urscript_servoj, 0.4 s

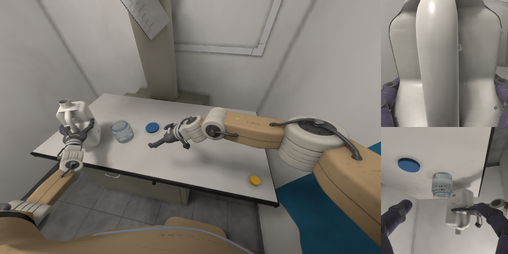R joints 79 -12 -99 66 -27 -9 -2, 423 229 1029, 24 75 -62, -95 31 0, 92, tips 0 -55 146, 0 54 147. L joints 0 34 6 62 25 6 124, 455 715 984, 80 60 1, 60 -79 -10, 111, tips 0 67 145, 0 -61 147. Torso joints 604. Camera 95 20 1473, 67 13 -73, 19 -98 0
servoj([1.3781, -0.2068, -1.7274, 1.1539, -0.4660, -0.1614, -0.0404]) # right
rq_move(69) # right
set_thumb([0.000, -0.055, 0.146]) # right
set_index([0.000, 0.054, 0.147]) # right
servoj([0.0060, 0.5900, 0.1048, 1.0904, 0.4383, 0.1037, 2.1675]) # left
rq_move(30) # left
set_thumb([0.000, 0.067, 0.145]) # left
set_index([0.000, -0.061, 0.147]) # left
set_torso([0.604])

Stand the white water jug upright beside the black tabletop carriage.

servoj([1.3780, -0.2060, -1.7274, 1.1549, -0.4657, -0.1617, -0.0404]) # right
rq_move(68) # right
set_index([0.000, 0.054, 0.146]) # right
servoj([0.0768, 0.5513, 0.1282, 0.9159, 0.3886, 0.2191, 2.2373]) # left
rq_move(60) # left
set_thumb([0.000, 0.024, 0.147]) # left
set_index([0.000, 0.002, 0.135]) # left
